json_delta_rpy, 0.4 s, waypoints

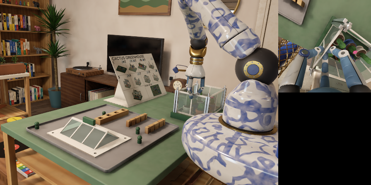R 360 -294 132, 1 0 -100, 1 -100 0, 4, tips 0 -11 147, 7 6 147, -7 6 146. Base. Camera -59 727 410, 56 -79 -25, -80 -59 6

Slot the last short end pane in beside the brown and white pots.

{"arm": {"position": {"x": 0.7, "y": 1.4, "z": 12.5}, "grip": 0.13, "thumb": {"thumb_x": 0.0, "thumb_y": -8.7, "thumb_z": -0.8}, "index": {"index_x": 8.2, "index_y": 3.6, "index_z": -0.7}, "middle": {"middle_x": -8.2, "middle_y": 3.5, "middle_z": 0.3}}, "base": {"forward": 0.1, "left": 0.1, "turn_left": 0.0}}
